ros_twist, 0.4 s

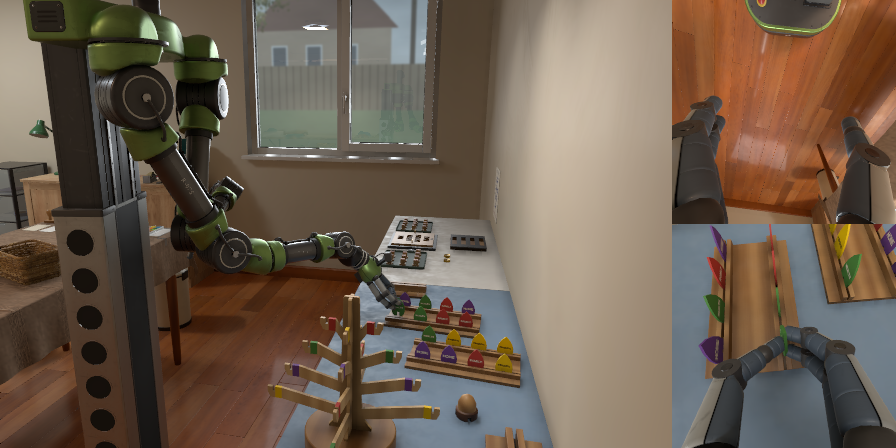R 623 134 845, 63 -24 -74, -31 -95 5, 0, tips 0 -6 143, 12 7 146, -12 7 146. L 17 423 886, 0 0 -100, -100 0 0, 126, tips 0 75 145, 12 -74 147, -12 -74 147. Base. Camera 516 -1208 1404, -4 97 -24, 100 4 0

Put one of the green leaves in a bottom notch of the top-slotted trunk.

right_twist: {linear: {x: -0.016, y: -0.156, z: 0.094}, angular: {x: 0.00, y: 0.00, z: 0.00}}
right_gripper: {position: 0.000}
right_thumb: {thumb_x: 0.000, thumb_y: -0.002, thumb_z: 0.004}
right_index: {index_x: 0.000, index_y: 0.000, index_z: 0.000}
right_middle: {middle_x: 0.000, middle_y: 0.000, middle_z: 0.000}
left_twist: {linear: {x: 0.000, y: 0.000, z: 0.000}, angular: {x: 0.00, y: 0.00, z: 0.00}}
left_gripper: {position: 0.126}
left_thumb: {thumb_x: 0.000, thumb_y: 0.000, thumb_z: 0.000}
left_index: {index_x: 0.000, index_y: 0.000, index_z: 0.000}
left_middle: {middle_x: 0.000, middle_y: 0.000, middle_z: 0.000}
cmd_vel: {linear: {x: 0.000, y: 0.000}, angular: {z: 0.000}}
